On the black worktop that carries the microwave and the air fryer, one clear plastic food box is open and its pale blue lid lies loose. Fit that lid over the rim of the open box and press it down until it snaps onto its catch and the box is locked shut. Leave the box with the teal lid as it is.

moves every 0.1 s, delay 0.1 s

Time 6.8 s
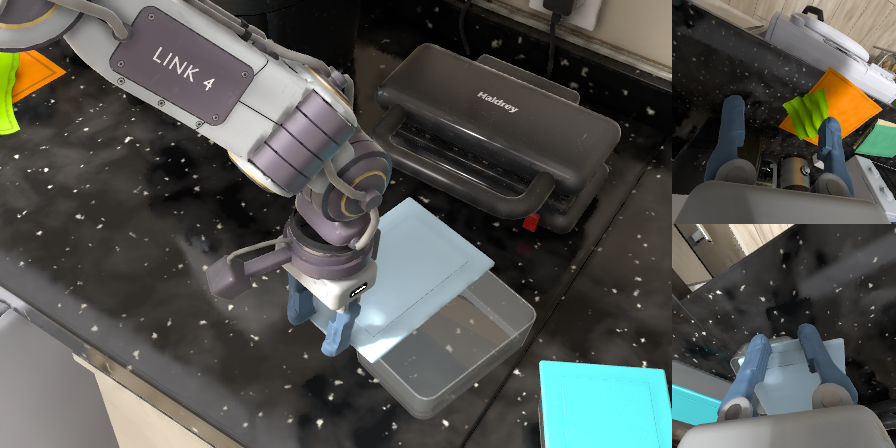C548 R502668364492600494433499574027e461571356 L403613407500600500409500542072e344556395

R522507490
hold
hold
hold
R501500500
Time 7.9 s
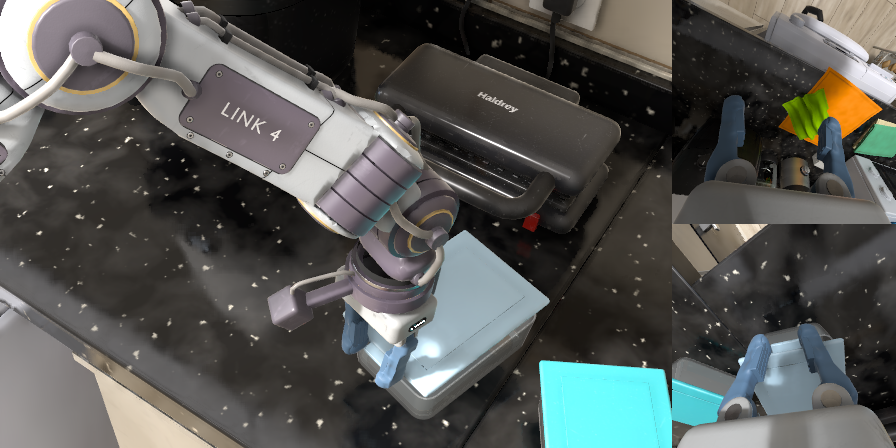C548 R511673361491599493436499577027e468577353 L403613407500600500409500542072e344556395

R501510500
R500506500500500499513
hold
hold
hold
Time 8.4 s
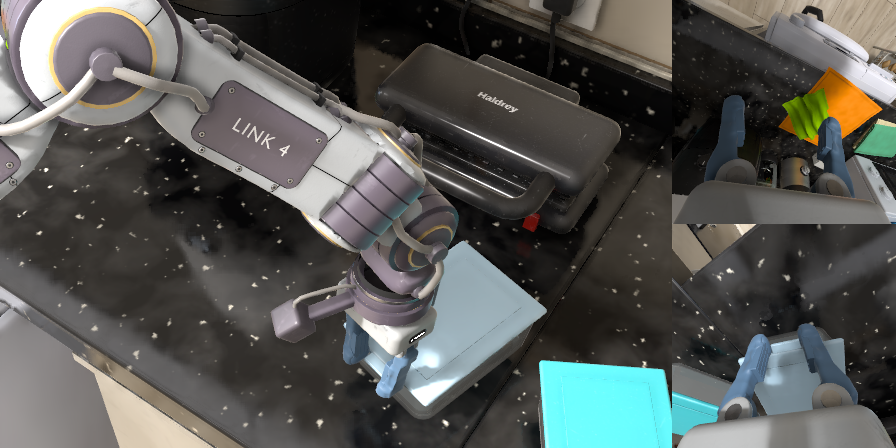C548 R512677361492599494435500576029e469580354 L403613407500600500409500542072e344556395

hold
hold
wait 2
R509495509501500499460
R518490519503500497500
R530486531506499493500
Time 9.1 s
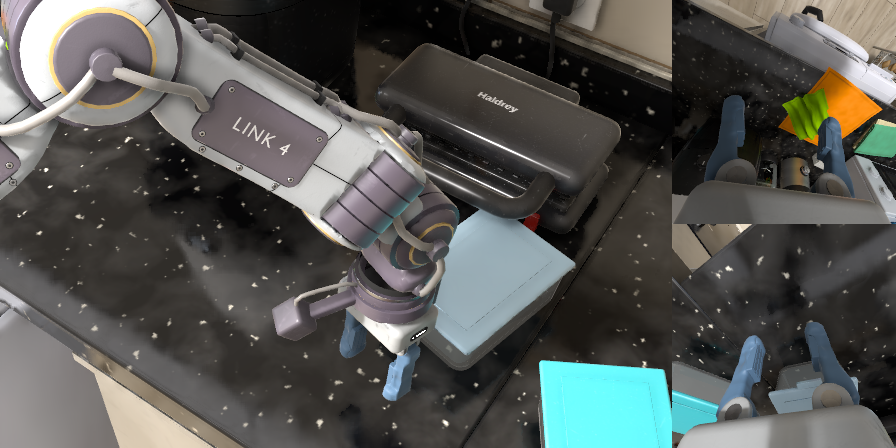C548 R513676362492600494435500576040e469580354 L402613407500600500409500542072e344556395

R538486539509498490500
R544490545510498488500
R546494547511498487500
R544498545510499488500
R538501540509499490500
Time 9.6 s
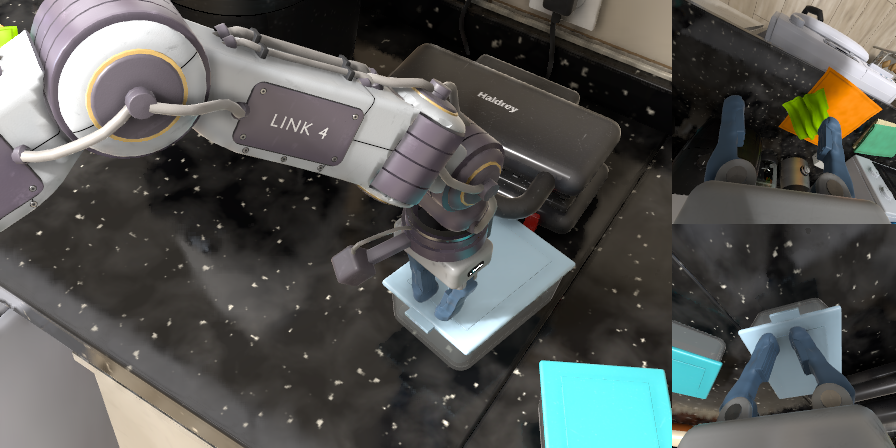C548 R528672378505600505434500575006e472586354 L403613407500600500409500542072e344556395

R529506531506499493500
R521511521
R512514512
R506514505
R502512501
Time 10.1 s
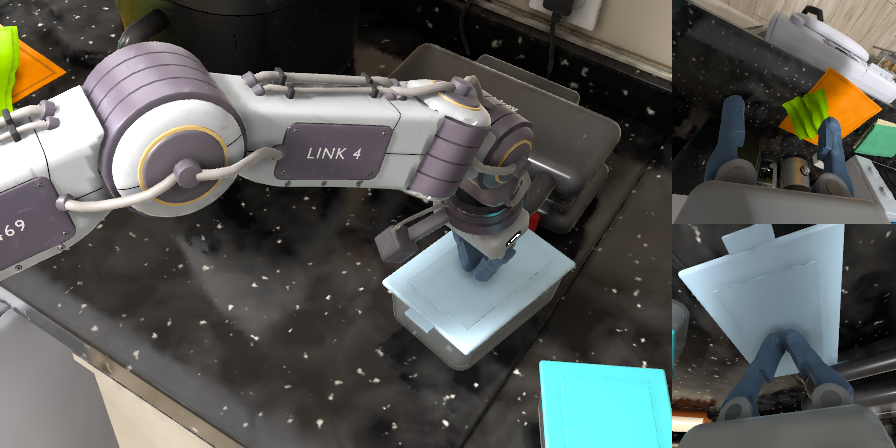C548 R538675388512599511433500574000e476599355 L403613407500600500409500542072e344556395

R500510500
R499511499
R499512499
hold
R499511499
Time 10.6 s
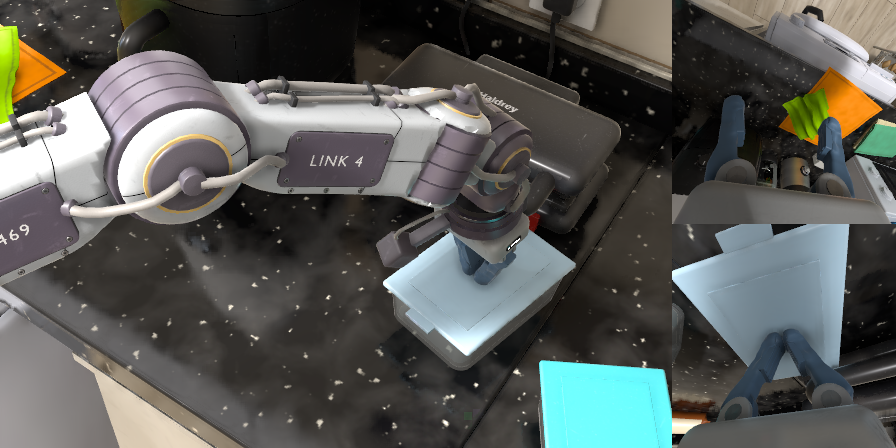C548 R538676388513599512433500574000e477601355 L403613407500600500409500542072e344556395

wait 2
R499496499500500500540
R498480499500500500540
R493462497500500500540
R488448494500500500540
R480451489500500500540
R472460484500500500540
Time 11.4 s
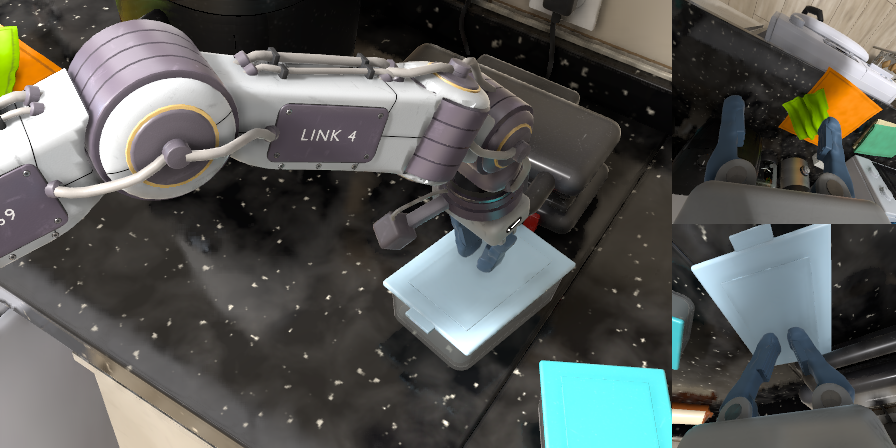C548 R537667388513598512433500574012e475593354 L403613407500600500409500542072e344556395

R469471482500500500540
R471479483499501500540
R479487488499501501533
R488494493
hold
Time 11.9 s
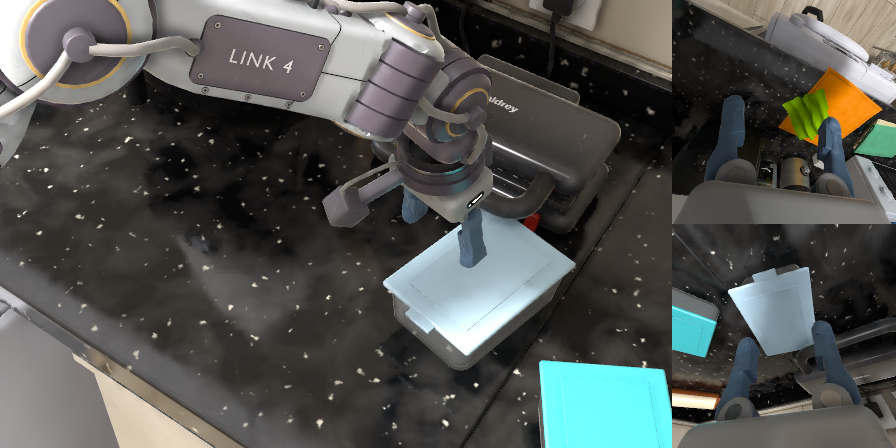C548 R526655382514598512433500574057e466574353 L403613407500600500409500542072e344556395

hold
R499500499500500500500
hold
hold
hold
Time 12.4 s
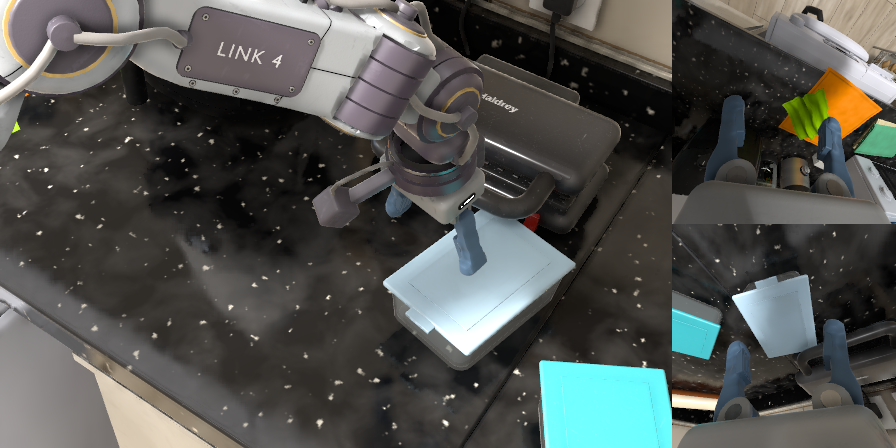C548 R525655381513598512433500574072e465573352 L403613407500600500409500542072e344556395

hold
hold
hold
hold
hold
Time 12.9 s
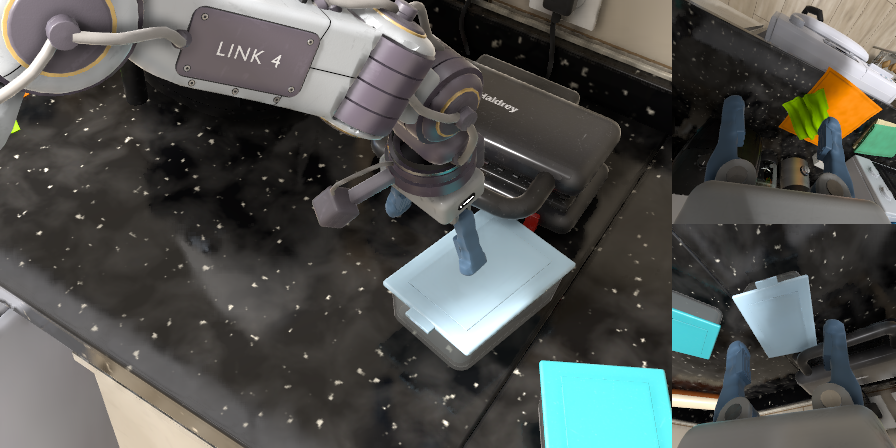C548 R525655381513598512433500574072e465573352 L403613407500600500409500542072e344556395

hold
hold
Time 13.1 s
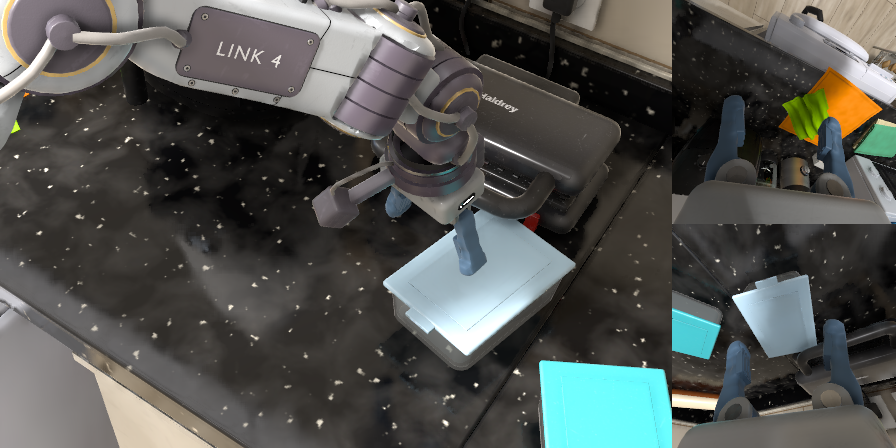C548 R525655381513598512433500574072e465573352 L403613407500600500409500542072e344556395

hold
hold
hold
hold
hold
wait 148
done
